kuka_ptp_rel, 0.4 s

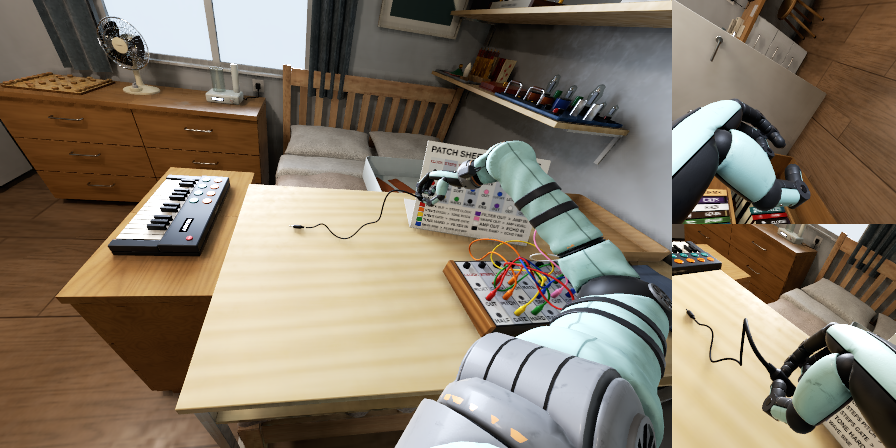R joints -31 71 61 94 118 -83 38, 341 -624 1006, 18 33 -93, 89 -45 1, 0, tips 16 29 89, 15 47 91, 6 37 53. L joints 132 109 -125 110 -141 90 -138, 454 531 1009, -12 12 -98, -71 -70 0, 12, tips 14 -22 91, 14 -57 91, 5 -37 62. Torso joints 200. Base. Head -45 32. Camera 149 -65 1332, 49 -61 -62, -70 -70 13

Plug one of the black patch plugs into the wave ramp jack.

R: PTP_REL {A1 -8.82, A2 -15.15, A3 14.40, A4 1.65, A5 3.25, A6 0.36, A7 8.64}
R: GRIP(0.0)
L: PTP_REL {A1 -0.02, A2 -0.06, A3 -0.02, A4 -0.05, A5 0.04, A6 -0.04, A7 0.03}
L: GRIP(12.5)
